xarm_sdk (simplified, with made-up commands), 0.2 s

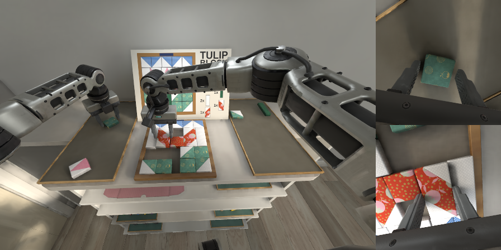R 492 12 33, -1 1 -100, 14 99 0, 48. L 631 239 29, 15 12 -98, 62 -79 -1, 61. Base. Head -11 42. Camera 122 -15 410, 73 -14 -67, -18 -98 0
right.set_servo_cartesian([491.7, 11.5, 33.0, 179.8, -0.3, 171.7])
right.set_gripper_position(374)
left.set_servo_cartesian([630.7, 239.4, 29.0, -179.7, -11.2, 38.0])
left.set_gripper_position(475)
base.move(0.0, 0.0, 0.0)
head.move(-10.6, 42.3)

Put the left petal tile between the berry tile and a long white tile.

right.set_servo_cartesian([491.6, 11.7, 33.2, 179.7, -0.3, 171.8])
right.set_gripper_position(475)
left.set_gripper_position(281)
head.move(-10.5, 42.4)
